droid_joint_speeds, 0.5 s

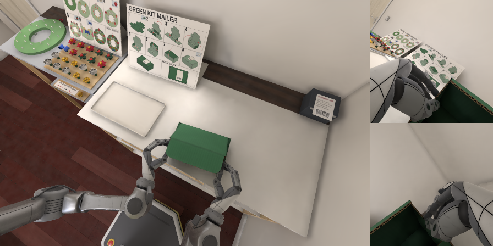R joints -15 1 -7 106 -64 -5 134, 562 -220 108, 81 55 -21, 59 -77 26, 0, tips 19 53 129, 25 63 135, 6 58 133, -12 62 129. L joints 12 11 -63 93 -75 -77 163, 546 -9 111, 90 -40 -20, -44 -86 -26, 3, tips 17 -43 133, 26 -65 135, 7 -60 134, -11 -60 129. Torso joints 812. Base. Camera 423 -171 728, 35 23 -91, 46 -89 -4

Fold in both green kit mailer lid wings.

[-0.01, -0.04, 0.03, -0.01, -0.02, 0.05, -0.01, 1.00, 0.000, 0.000, 0.000, -0.001, -0.002, 0.000, 0.000, 0.000, 0.000, 0.000, 0.000, 0.000, 0.00, 0.01, -0.01, -0.02, -0.03, 0.00, 0.03, 1.00, 0.003, 0.001, 0.002, -0.001, -0.002, 0.001, 0.000, -0.003, 0.001, 0.000, 0.000, 0.000, 0.000, 0.000, 0.000, 0.000]
